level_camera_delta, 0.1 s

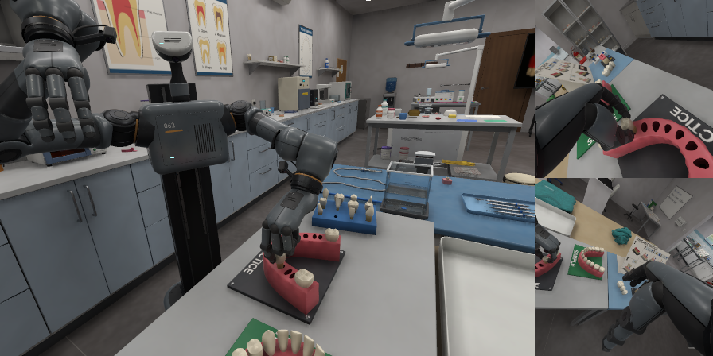R -301 45 413, 0 100 0, 49 0 -87, 96, tips 17 -13 122, 29 106 123, 6 107 125, -18 107 121. L 13 321 434, -4 100 -4, 64 6 77, 8, tips 16 -29 123, 25 -63 124, 6 -45 64, -14 -43 57. Base. Camera 410, -2 33 94, 100 5 0

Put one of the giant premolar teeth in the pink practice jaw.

R500500500 L499508500500500500492t501490497i499509497m500500500r500500500 B500500500
